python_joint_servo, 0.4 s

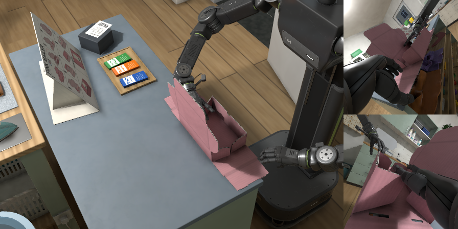R joints 42 43 -64 85 129 -41 -70, 498 -74 877, -3 55 -83, 35 79 51, 41, tips 58 73 73, 29 122 78, 5 132 82, -20 124 79, -42 105 66. L joints 3 81 -40 118 162 -13 -106, 412 237 902, 32 -37 -87, -53 69 -49, 55, tips 13 -5 104, 18 -73 105, 3 -73 105, -10 -74 102, -23 -75 91. Torso joints 755. Base. Camera 1077 806 2089, -30 -59 -75, -87 50 -5
right.servo_j([0.741, 0.758, -1.114, 1.484, 2.258, -0.715, -1.227])
right.gripper.move(0.041)
right.move_thumb(0.058, 0.073, 0.073)
right.move_index(0.029, 0.122, 0.078)
right.move_middle(0.005, 0.132, 0.082)
right.move_ring(-0.020, 0.124, 0.079)
right.move_little(-0.042, 0.105, 0.066)
left.servo_j([0.060, 1.416, -0.692, 2.052, 2.830, -0.222, -1.854])
left.gripper.move(0.055)
left.move_thumb(0.013, -0.005, 0.104)
left.move_index(0.018, -0.073, 0.105)
left.move_middle(0.003, -0.073, 0.105)
left.move_ring(-0.010, -0.074, 0.102)
left.move_little(-0.023, -0.075, 0.091)
torso.move(0.755)
base.move(0.000, 0.000, 0.000)

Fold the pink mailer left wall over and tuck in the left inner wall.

right.servo_j([0.716, 0.747, -1.101, 1.463, 2.276, -0.725, -1.261])
right.gripper.move(0.046)
right.move_thumb(0.062, 0.068, 0.075)
right.move_index(0.028, 0.122, 0.079)
right.move_middle(0.004, 0.131, 0.083)
right.move_ring(-0.020, 0.124, 0.078)
right.move_little(-0.043, 0.101, 0.071)
left.servo_j([-0.550, 1.081, -0.069, 2.040, 2.788, -0.290, -2.032])
left.move_middle(0.003, -0.074, 0.105)
torso.move(0.754)
